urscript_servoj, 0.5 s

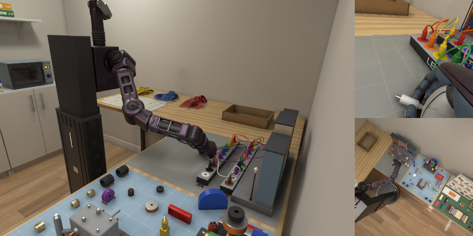R joints -41 42 62 61 102 -63 -33, 157 -610 -2, 31 40 -86, 79 -61 0, 1, tips 15 29 90, 15 48 91, 6 37 59, -8 34 53, -17 33 48. Torso joints 664. Base. Camera -612 -1045 490, 74 58 -35, 63 -78 3
servoj([-0.7218, 0.7251, 1.0811, 1.0596, 1.7725, -1.1067, -0.5774])
rq_move(251)
set_thumb([0.015, 0.029, 0.090])
set_index([0.015, 0.048, 0.091])
set_middle([0.006, 0.037, 0.059])
set_ring([-0.008, 0.034, 0.053])
set_little([-0.017, 0.033, 0.048])
set_torso([0.664])
set_base([0.000, 0.000, 0.0000])

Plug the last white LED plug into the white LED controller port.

servoj([-0.7356, 0.7258, 1.0913, 1.0802, 1.7717, -1.1086, -0.5581])
rq_move(255)
set_thumb([0.015, 0.032, 0.089])
set_index([0.016, 0.044, 0.089])
set_middle([0.006, 0.037, 0.055])
set_ring([-0.008, 0.034, 0.050])
set_little([-0.017, 0.033, 0.045])
set_base([0.000, 0.000, -0.0001])
